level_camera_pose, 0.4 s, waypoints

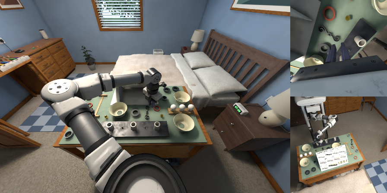R 42 494 418, 1 100 0, 70 0 -72, 16. Base. Head 0 45. Camera 659, 0 71 71, 100 0 0
R511623355501600500570500428016 B500500500 E500500

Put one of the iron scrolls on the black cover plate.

R506628362500600500496500400041
